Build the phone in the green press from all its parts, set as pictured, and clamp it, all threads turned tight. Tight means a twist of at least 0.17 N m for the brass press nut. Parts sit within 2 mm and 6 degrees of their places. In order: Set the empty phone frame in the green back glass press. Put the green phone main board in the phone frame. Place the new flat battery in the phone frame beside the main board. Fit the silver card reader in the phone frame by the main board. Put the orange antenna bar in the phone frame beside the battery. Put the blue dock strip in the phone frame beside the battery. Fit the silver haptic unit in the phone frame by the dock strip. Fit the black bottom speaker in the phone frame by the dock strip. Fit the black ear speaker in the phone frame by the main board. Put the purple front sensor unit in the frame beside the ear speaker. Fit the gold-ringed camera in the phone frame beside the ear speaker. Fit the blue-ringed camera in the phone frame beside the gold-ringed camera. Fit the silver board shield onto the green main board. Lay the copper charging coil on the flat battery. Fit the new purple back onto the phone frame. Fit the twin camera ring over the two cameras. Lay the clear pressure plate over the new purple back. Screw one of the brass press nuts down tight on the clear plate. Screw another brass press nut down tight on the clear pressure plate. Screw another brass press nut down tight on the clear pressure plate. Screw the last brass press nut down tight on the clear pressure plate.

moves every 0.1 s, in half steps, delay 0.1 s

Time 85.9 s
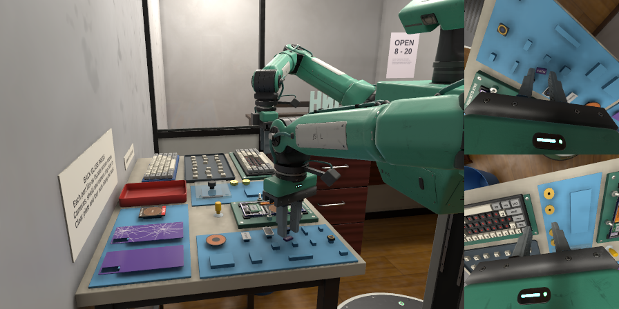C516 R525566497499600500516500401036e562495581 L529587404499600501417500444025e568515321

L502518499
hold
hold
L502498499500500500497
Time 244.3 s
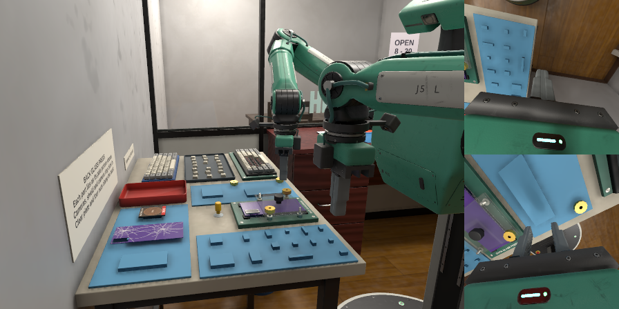C516 R535579473499600500510501599035e548484556 L545561374499600500516500401000e602507301

R504500567500400500500e526542576
R502500564500402500500e529540571
R501502551500416500500e523534554
R502508537501434502500
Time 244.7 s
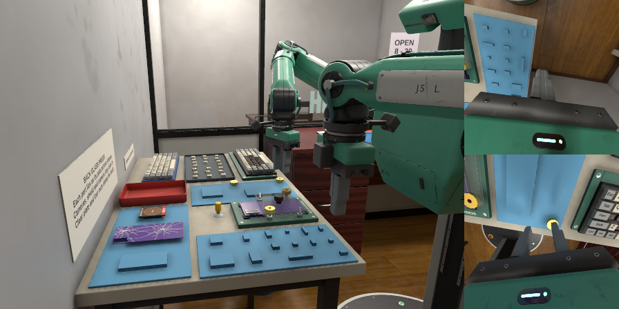C516 R536580487499600500442500581035e554493573 L545561374499600500516500401000e602507301

R501518518501460502500
R502528508502482499500
R502528501
R500522500500500500500
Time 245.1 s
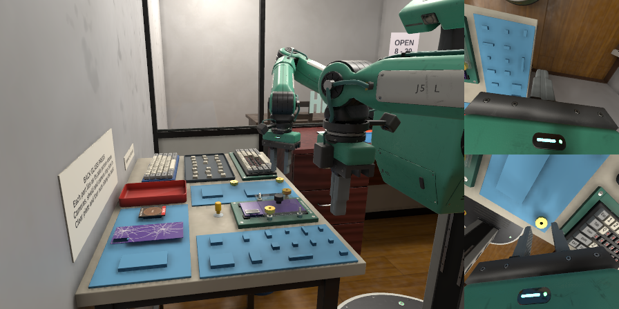C516 R536584492499600500419499558035e556498578 L545561374499600500516500401000e602507301

hold
hold
R502498499
hold
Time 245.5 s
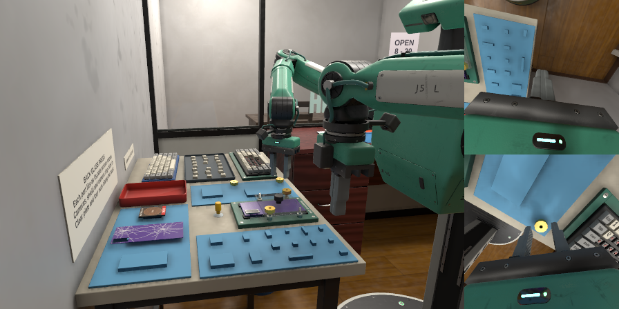C516 R536587492499600500419499558035e555500577 L545561374499600500516500401000e602507301

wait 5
R502500499500484500500
R502502499500466500500
R502504499500464500500e498502499
R502504501500470500500
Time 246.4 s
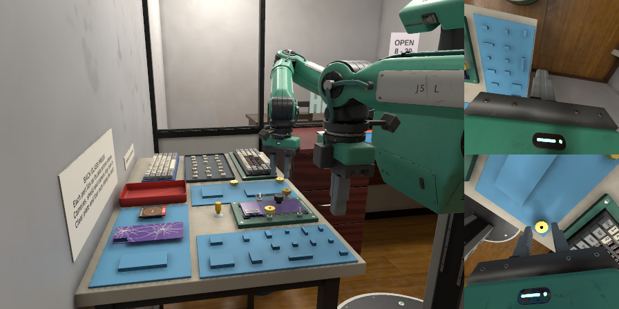C516 R536587492499600500412499548035e554500577 L545561374499600500516500401000e602507301

R502514501500482500500
R502526499e485526500
R500520500
R501508502500500500484
